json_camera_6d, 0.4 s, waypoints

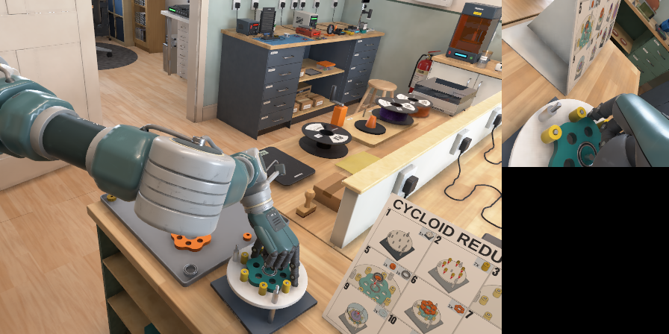R 48 211 786, -15 87 47, 76 41 -51, 62, tips 15 -4 124, 16 102 125, 7 45 63, -10 43 56, -22 42 51. Base. Camera 659, 12 -85 -51
{"arm": {"position": [0.048, 0.211, 0.786], "rotation": [0.637, -0.277, 0.719, 0.756, 0.408, -0.513], "gripper": 0.062, "thumb": [0.015, -0.004, 0.124], "index": [0.016, 0.102, 0.125], "middle": [0.007, 0.045, 0.063], "ring": [-0.010, 0.043, 0.056], "little": [-0.022, 0.042, 0.051]}, "base": [0.000, 0.000, 0.000]}

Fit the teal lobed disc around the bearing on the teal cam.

{"arm": {"position": [0.049, 0.203, 0.783], "rotation": [0.637, -0.277, 0.719, 0.756, 0.408, -0.513], "gripper": 0.065, "thumb": [0.015, -0.006, 0.124], "index": [0.017, 0.105, 0.124], "middle": [0.007, 0.045, 0.062], "ring": [-0.010, 0.043, 0.056], "little": [-0.021, 0.041, 0.052]}, "base": [0.000, 0.000, 0.000]}
